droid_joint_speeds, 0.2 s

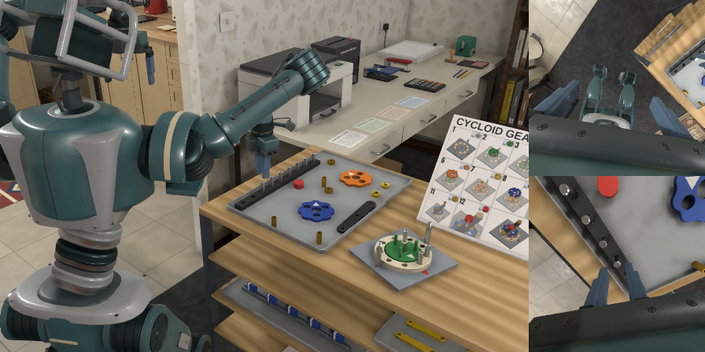R joints -46 133 26 108 -68 57 87, 431 -308 84, 0 0 -100, -76 -65 0, 26. L joints 137 19 -96 93 -45 97 -106, 351 27 372, 0 0 -100, 0 -100 0, 110. Torso joints 358. Base. Camera -868 -571 780, 86 17 -47, 19 -98 -1

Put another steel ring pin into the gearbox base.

[-0.18, 0.05, -0.04, -0.03, -0.08, -0.18, 0.04, 0.76, 0.00, 0.00, 0.00, -0.01, 0.00, 0.00, 0.00, 0.00, 0.000, 0.000, 0.000, 0.00]
